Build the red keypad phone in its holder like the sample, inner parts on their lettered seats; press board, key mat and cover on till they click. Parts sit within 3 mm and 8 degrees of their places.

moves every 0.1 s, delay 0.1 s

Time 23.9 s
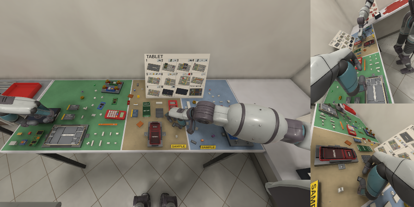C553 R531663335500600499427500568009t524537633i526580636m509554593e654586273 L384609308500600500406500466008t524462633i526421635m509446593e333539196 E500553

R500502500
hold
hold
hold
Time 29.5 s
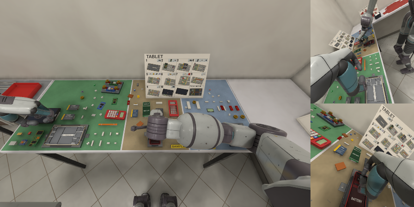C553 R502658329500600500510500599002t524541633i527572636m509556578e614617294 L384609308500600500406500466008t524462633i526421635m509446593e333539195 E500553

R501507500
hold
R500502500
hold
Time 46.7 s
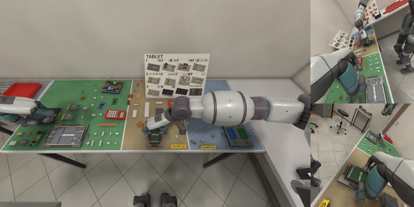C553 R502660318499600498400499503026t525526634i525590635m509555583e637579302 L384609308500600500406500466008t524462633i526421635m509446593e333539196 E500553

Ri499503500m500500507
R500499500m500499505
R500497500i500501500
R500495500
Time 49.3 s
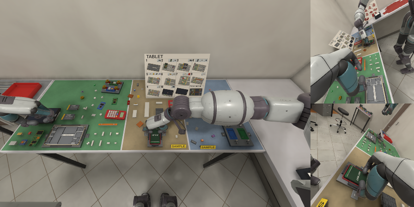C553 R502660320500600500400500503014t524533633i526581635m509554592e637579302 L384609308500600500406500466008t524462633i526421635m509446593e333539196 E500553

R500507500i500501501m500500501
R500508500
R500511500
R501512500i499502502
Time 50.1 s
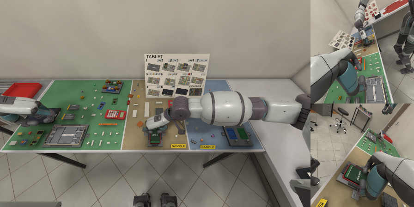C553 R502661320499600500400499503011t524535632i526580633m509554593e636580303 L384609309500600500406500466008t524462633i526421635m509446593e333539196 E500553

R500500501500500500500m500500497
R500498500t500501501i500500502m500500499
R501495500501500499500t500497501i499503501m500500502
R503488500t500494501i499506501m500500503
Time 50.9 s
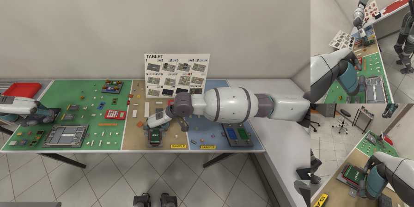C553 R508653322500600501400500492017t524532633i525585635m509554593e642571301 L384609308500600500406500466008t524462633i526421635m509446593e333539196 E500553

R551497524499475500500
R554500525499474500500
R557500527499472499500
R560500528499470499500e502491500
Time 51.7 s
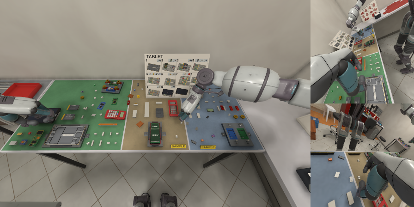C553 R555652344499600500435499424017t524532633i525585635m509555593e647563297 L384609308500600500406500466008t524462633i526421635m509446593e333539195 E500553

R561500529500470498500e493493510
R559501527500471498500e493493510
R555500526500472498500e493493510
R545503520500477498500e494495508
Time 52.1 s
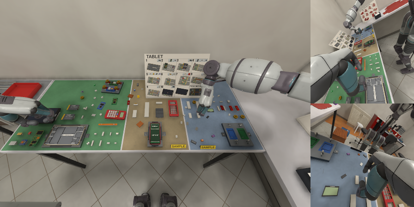C553 R579651356498600500472500404017t524532633i525585635m509555593e645560301 L384609309500600500406500466008t524462633i526421635m509446593e333539196 E500553

R532505515500484498500
R520505510500490498500
R510507505500495498500
R504507502501498498500
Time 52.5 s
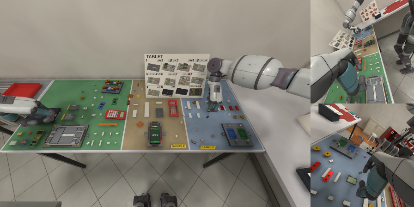C553 R591653361499600499493499400017t524532633i525585635m509555593e643560303 L384609309500600500406500466008t524462633i526421635m509446593e333539196 E500553

R502505501
R501503500
R500501500500500500500
hold
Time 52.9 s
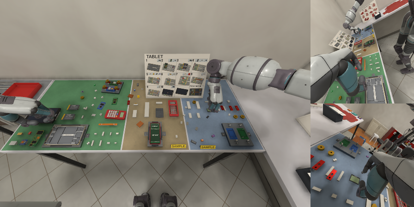C553 R592655362500600500494500400017t524532633i525585635m509555593e643560303 L384609309500600500406500466008t524462633i526421635m509446593e333539196 E500553

hold
hold
R503506499
R507512499
R510518498
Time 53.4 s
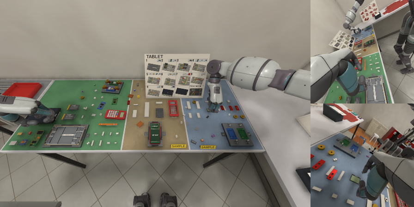C553 R593657362500600500494500400017t524532633i525585635m509555593e643561303 L384609309500600500406500466008t524462633i526421635m509446593e333539196 E500553

R510520499500501500500
R507518499
R503513500
R501507500
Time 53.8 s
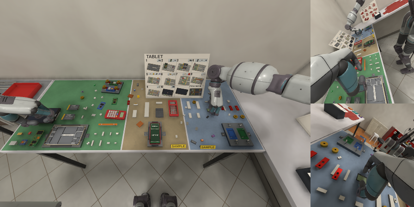C553 R596665361500600500493500400017t524532633i525585635m509555593e643565302 L384609309500600500406500466008t524462633i526421635m509446593e333539196 E500553

R500504499
R500502500
R500501500
hold
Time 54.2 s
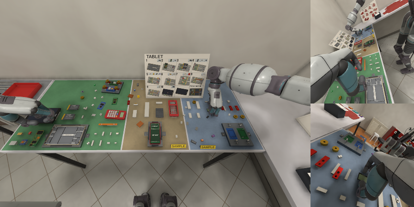C553 R596666361500600500493500400017t524532633i525585635m509555593e642565302 L384609309500600500406500466008t524462633i526421635m509446593e333539196 E500553

hold
Rt500503500i500497500
Rt500504500i501495500
Rt500504500
Ri501495500
Rt500502500i500495500
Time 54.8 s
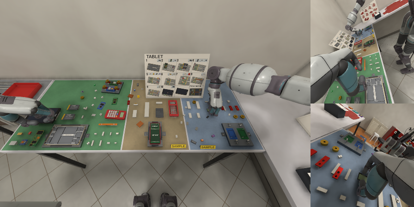C553 R596666361500600500493500400011t524535633i526580635m509555593e643565302 L384609309500600500406500466008t524462633i526421635m509446593e333539196 E500553

Rt500502500i500495500
Rt500499499i500499499
Rt501502498i501498498m500500497
Ri501497498m500499496
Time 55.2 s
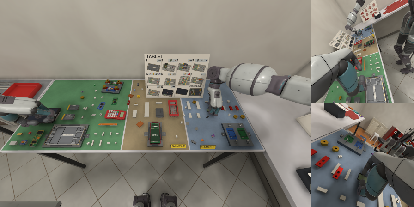C553 R596666361500600500493500400011t524535633i526578635m509555593e643565302 L384609309500600500406500466008t524462633i526421635m509446593e333539196 E500553

Rt500504499m500500496
R500495500i500495498m500500496e501495501
R500486500m500500496e503491500
R495475498t500504499m500500496e505488498
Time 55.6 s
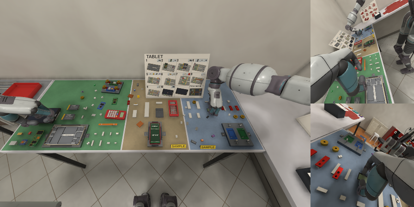C553 R596664361500600500493500400010t524535633i526578635m509555587e643563302 L384609308500600500406500466008t524462633i526421635m509446593e333539196 E500553

R487466495m500500496e506486498
R472468490e502489501
R455481484i501496499m500500496e495497507
R443493481e488503512
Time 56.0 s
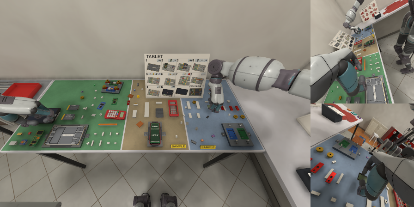C553 R588652358500600501493501400010t524535633i526578635m509554583e644559302 L384609309500600500406500466008t524462633i526421635m509446593e333539196 E500553

R438499480e484507516
R438500480m500501498e482508517
R438501479e479510518
R439500479e477510519
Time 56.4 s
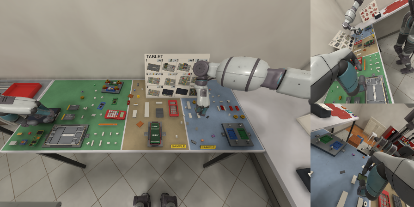C553 R563651349501600500493500400011t524535633i527578636m509555579e637562309 L384609308500600500406500466008t524462633i526421635m509446593e333539196 E500553

R439500479e474510520
R438501478e471511521
R438500479e468511522
R438500479e466512522
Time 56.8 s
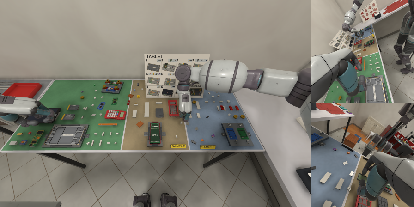C553 R537651341501600501493501400011t524535633i527578636m509556579e624566318 L384609309500600500406500466008t524462633i526421635m509446593e333539196 E500553

R438501479e463512521
R441501481e462511519
R447502482e463511517
R458507485e470512512
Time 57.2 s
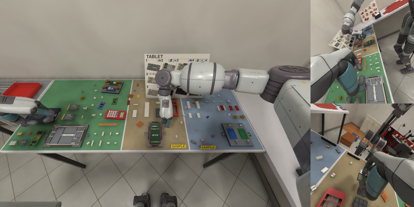C553 R515651333501600500493500400011t524535633i527578636m509556579e612570325 L384609309500600500406500466008t524462633i526421635m509446593e333539196 E500553

R473511491
R487512497
R496512498
R499508499
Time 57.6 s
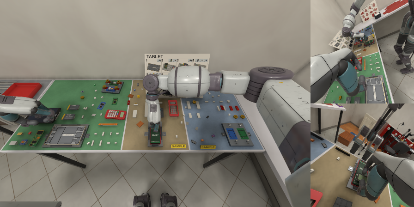C553 R502656329500600500493500400011t524535633i527578636m509556579e602575328 L384609309500600500406500466008t524462633i526421635m509446593e333539196 E500553

R500505500
R500503500
hold
hold
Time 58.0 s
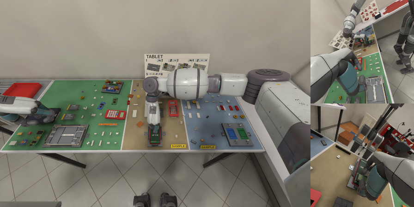C553 R502657329500600500493500400011t524535633i527578636m509556579e602576328 L384609309500600500406500466008t524462633i526421635m509446593e333539196 E500553

hold
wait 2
R500503500500499498500
R500506500500498497500
R499507500
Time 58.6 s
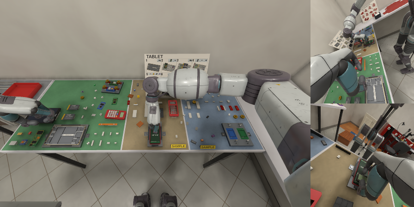C553 R502658329501600500494500400011t524535633i527578636m509556579e600576329 L384609309500600500406500466008t524462633i526421635m509446593e333539196 E500553

R499504500500500499500
R500502500
hold
hold
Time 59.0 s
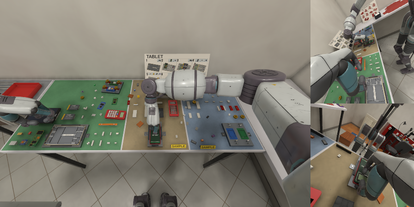C553 R502660329503600500494500400011t524535633i527578636m509556579e600577329 L384609309500600500406500466008t524462633i526421635m509446593e333539196 E500553

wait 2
Rt500502499i500498499
R501501500500499500500t501500500i500499500
Rt500499500i500501500
hold
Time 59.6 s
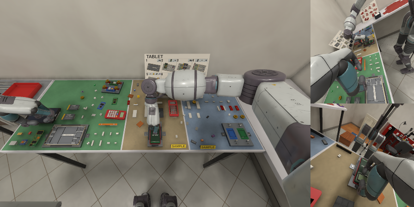C553 R502660329503600500495500400011t524535634i526578636m509556579e600577329 L384609309500600500406500466008t524462633i526421635m509446593e333539196 E500553

R500499500t500498500i500502500
R500498500t500496500i499506500m500499506
R500491500500501500500t500493500i499509500m500500507
R500485502500504500500t500491500i498511499m500501509e505490501
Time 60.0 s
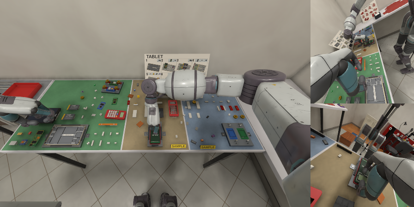C553 R502659329503600500495500400016t524532633i526582636m509555582e600576329 L384609309500600500406500466008t524462633i526421635m509446593e333539196 E500553

R502481511500516500500t499492502i498509500m500500507e516489497
R505483520500529500500t500496501m500499506e527493490
R507491526500538501500m500499504e535498484
R508496528500541502500e536500480
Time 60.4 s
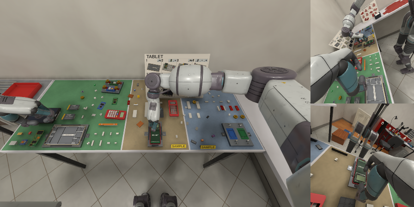C553 R503652334503600500467501406030t524523635i524592636m509554591e610573326 L384609309500600500406500466008t524462633i526421635m509446593e333539196 E500553

R508500529501542502500e536501478
R507500530501543502500m500500501e535500478
R507501528501543501500e532499478
R507500528501542501500e529497479
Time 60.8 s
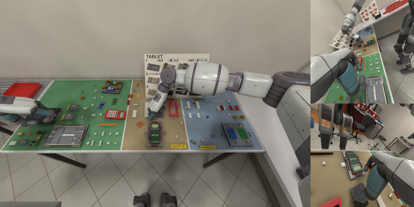C553 R506652346502600498419500442030t524523634i524593636m509554593e623572317 L384609308500600500406500466008t524462633i526421635m509446593e333539196 E500553

R506499525502537502500e525495482
R505501520502531502500e519496486
R504502515501524501500e514497490
R503500512501517501500
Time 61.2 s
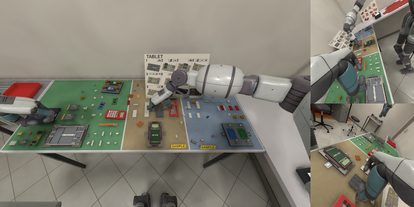C553 R508652355501600499401501488030t524523634i524593636m509554593e630570312 L384609309500600500406500466008t524462633i526421635m509446593e333539196 E500553

R502503508501512501500
R501504505501508501500
R501504503501504500500
R500503501
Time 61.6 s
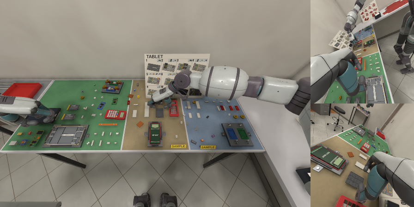C553 R509653359500600499400500504030t524523634i524593636m509554593e632571311 L384609309500600500406500466008t524462633i526421635m509446593e333539196 E500553

R500502500
hold
hold
hold
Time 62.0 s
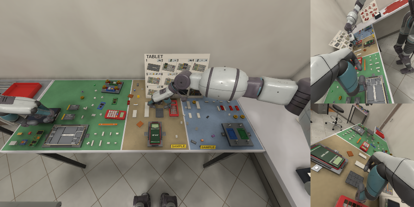C553 R509654359500600500400500504030t524523634i524593636m509554593e632571311 L384609309500600500406500466008t524462633i526421635m509446593e333539196 E500553

hold
R500505497500500499500
R499511494500500497500
R499518491500500496500
R499520491500501496500
R499517493500501497500e496503503
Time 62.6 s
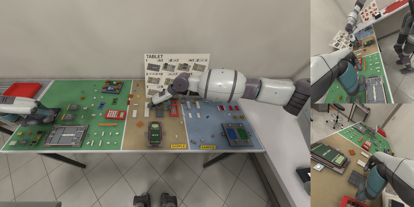C553 R509659356504600500400504504030t524523634i524593636m509554593e630573311 L384609309500600500406500466008t524462633i526421635m509446593e333539196 E500553

R500512496
R500507499
R500505500
hold
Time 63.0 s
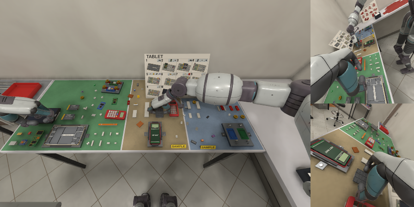C553 R509664354506600500400506505030t524523634i524593636m509554593e630574311 L384609308500600500406500466008t524462633i526421635m509446593e333539195 E500553

hold
hold
Rt500502499i500498500
Rt500505499i501495500
hold
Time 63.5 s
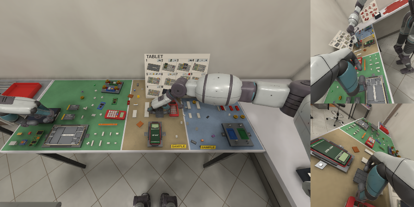C553 R509664354506600500400506505027t524525634i525591636m509554593e630574311 L384609308500600500406500466008t524462633i526421635m509446593e333539196 E500553

Rt500499500i500499499
Rt500501500i500497499m500500498
Rt500503499i500496498m500499496
Rt500504499
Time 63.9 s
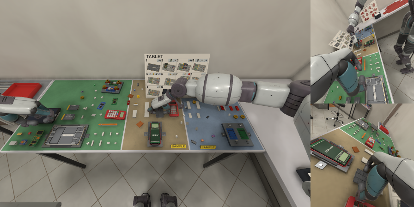C553 R509664354506600500400506505027t524524634i525590635m509554592e630574311 L384609308500600500406500466008t524462633i526421635m509446593e333539196 E500553

Rt501506498i501495499m500500496
R500499500m500500496
R500492500m500500496
R500483499t500505498m500500496
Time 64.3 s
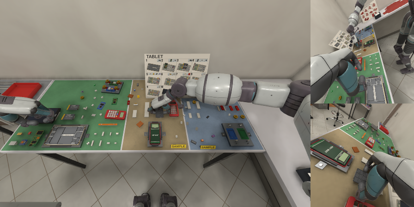C553 R509664354506600500400506505026t525525634i525590635m509554587e630574311 L384609308500600500406500466008t524462633i526421635m509446593e333539196 E500553

R499473491
R497468479m500500496
R493476462500500501500e512490493
R491489449500500502500m500501497e512498489
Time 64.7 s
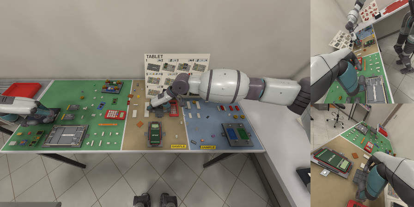C553 R508651346505600500400505505025t524526634i525590635m509554581e634569310 L384609308500600500406500466008t524462633i526421635m509446593e333539195 E500553

R490498441499500503500e511506487
R490499442499500503500e510510486
R491504447500500503500m500501498e507513488
R492508457e504515489
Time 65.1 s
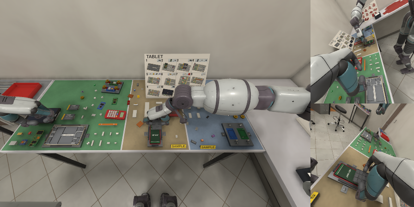C553 R503651323501600501400501505026t524526634i525590636m509555579e638572304 L384609309500600500406500466008t524462633i526421635m509446593e333539196 E500553

R495512472e501514492
R497513486499499501500e500510495
R499513495e499507498
R500510499e500505499
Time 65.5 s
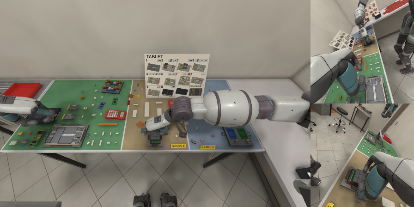C553 R502657315500600500400500504026t524526634i525590636m509556578e638577302 L384609309500600500406500466008t524462633i526421635m509446593e333539196 E500553

R500505501
R500503500
R500501500
hold
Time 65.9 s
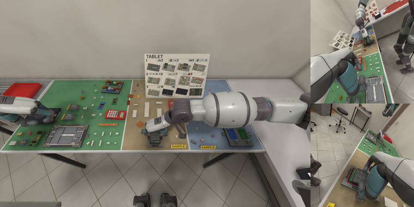C553 R502658315500600500400500504026t524526634i525590636m509556578e638578302 L384609309500600500406500466008t524462633i526421635m509446593e333539196 E500553

hold
hold
hold
R500502500498501499500
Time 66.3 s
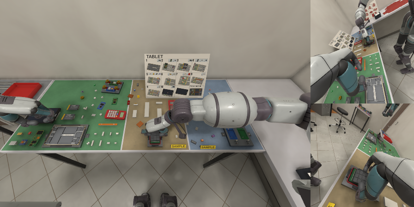C553 R502658315500600500400500504026t524526634i525590636m509556578e638578302 L384609309500600500406500466008t524462633i526421635m509446593e333539196 E500553

R500503499496502498500
R500503499
R500502500499501499500
R501502500
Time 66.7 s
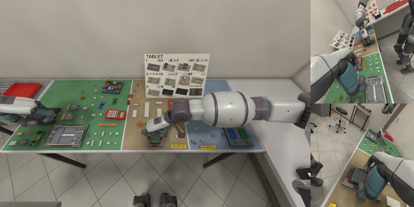C553 R502659314502600496400502506026t524526634i525590636m509556578e637578303 L384609309500600500406500466008t524462633i526421635m509446593e333539196 E500553

hold
hold
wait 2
R500501501t500502499i500497499
Rt500501500i500499500
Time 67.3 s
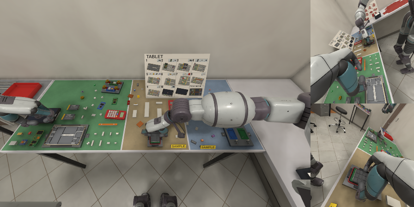C553 R502659314502600496400502507026t524526634i525590635m509556578e637578302 L384609309500600500406500466008t524462633i526421635m509446593e333539196 E500553

Rt500499500i500501500
hold
Rt500498500i500501500
Rt500498500i500502500
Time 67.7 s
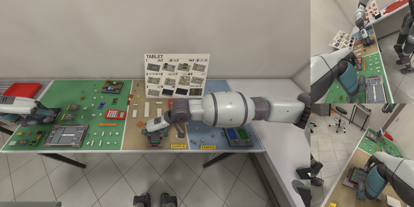C553 R502660315502600496400503507028t524525634i525591636m509556578e637579303 L384609309500600500406500466008t524462633i526421635m509446593e333539196 E500553

R500497500m500500502
R500495500m500499503
R500495500m500499507
R500497500m500500507
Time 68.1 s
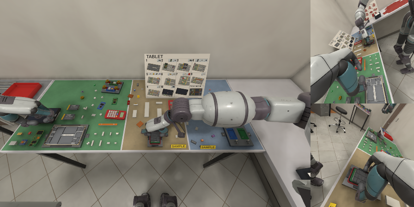C553 R502658315502600496400503507030t524523634i525593636m509555581e637578303 L384609309500600500406500466008t524462633i526421635m509446593e333539196 E500553

Rm500500508
Rm500500507
hold
Rm500500503
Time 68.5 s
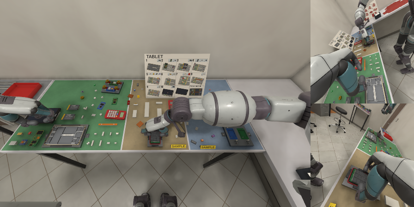C553 R502658315502600496400503507030t524523634i525593636m509555591e637578303 L384609309500600500406500466008t524462633i526421635m509446593e333539196 E500553

hold
hold
Rt500504500i500497500
R500501501501500501500t499507500i500493500
R500501502502500501500t500510500i501490500
